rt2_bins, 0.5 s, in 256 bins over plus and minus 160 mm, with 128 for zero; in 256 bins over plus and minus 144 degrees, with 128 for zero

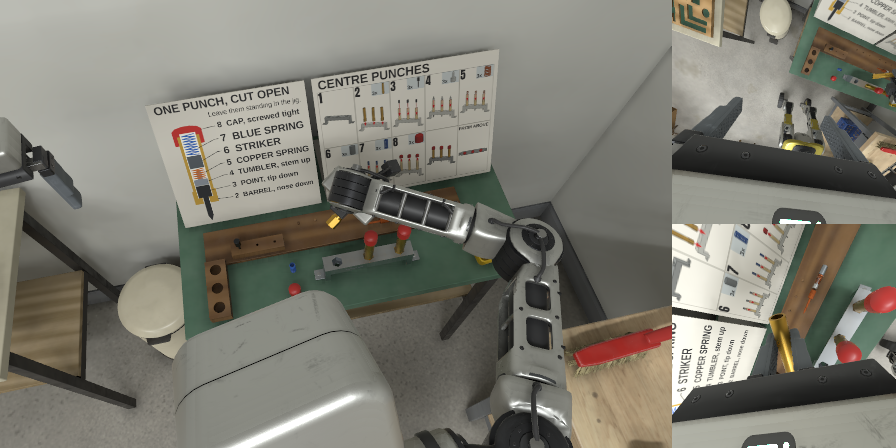R 565 -199 176, 40 -21 -89, -83 -49 -26, 19. L 472 254 540, 0 0 -100, 0 -100 0, 110. Base. Camera 102 -10 1024, 44 -14 -89, -31 -95 0

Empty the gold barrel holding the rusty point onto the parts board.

0 119 137 146 121 119 142 255 128 128 128 128 128 128 0 128 128 128
